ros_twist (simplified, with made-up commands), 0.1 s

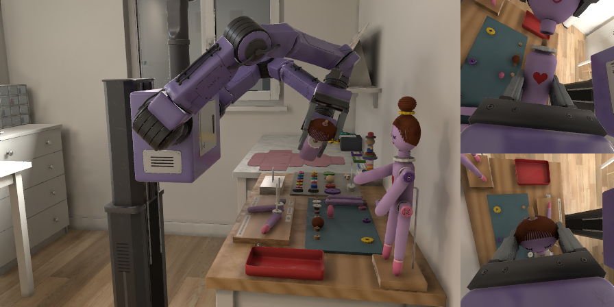R 459 -48 278, -26 -39 -88, -95 -6 31, 73. L 430 59 209, -23 -73 -64, -93 -2 36, 51. Base. Camera 451 -1228 438, -20 96 -19, 98 20 -2

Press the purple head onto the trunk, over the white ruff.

right_twist: {linear: {x: 0.000, y: 0.015, z: -0.009}, angular: {x: 0.05, y: -0.07, z: -0.01}}
right_gripper: {position: 0.064}
left_twist: {linear: {x: 0.000, y: 0.000, z: 0.000}, angular: {x: 0.00, y: 0.00, z: 0.00}}
left_gripper: {position: 0.041}
cmd_vel: {linear: {x: 0.000, y: 0.000}, angular: {z: 0.00}}
